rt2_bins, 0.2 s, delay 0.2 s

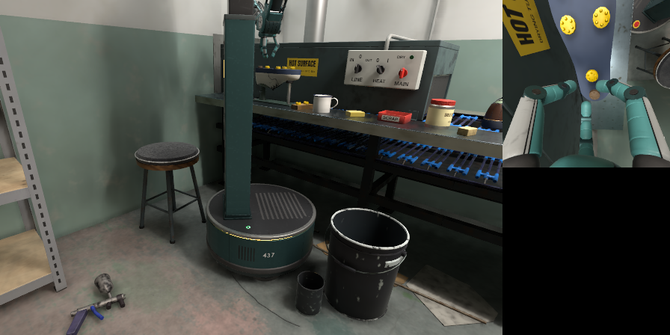R 79 476 937, 9 9 -99, -99 -4 -10, 37, tips 0 -27 152, 23 13 152, -23 13 153. Base. Camera -197 -1219 910, 11 93 -35, 99 -11 3

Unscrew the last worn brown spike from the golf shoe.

0 120 133 120 121 135 115 192 128 128 128 128 128 128 128 128 128 128 128 128
